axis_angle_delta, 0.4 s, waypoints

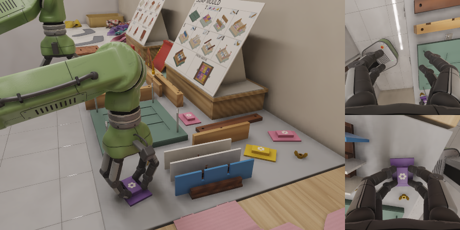R 422 -279 20, 0 0 -100, -99 10 0, 23, tips 18 -19 147, 18 19 146, -18 19 146, -18 -19 146. L 476 137 120, 0 0 -100, 85 -52 0, 88, tips 18 55 147, 18 -49 147, -18 -49 147, -18 49 147. Base. Camera 187 -662 407, 61 65 -45, 73 -68 -1

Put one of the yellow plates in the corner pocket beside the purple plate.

right position: -0.1 0.0 0.7; rotation: -0.80 0.28 0.54 0.1; gripper: 0.6; thumb: 0.0 1.2 -0.5; index: 0.0 -1.8 -0.7; middle: 0.0 -1.8 -0.7; ring: 0.0 1.8 -0.7
left position: 7.9 7.3 -2.8; rotation: 0.00 -0.01 1.00 50.3; gripper: 5.7; thumb: 0.0 -1.4 0.0; index: 0.0 1.9 0.0; middle: 0.0 1.9 0.0; ring: 0.0 -1.9 0.0
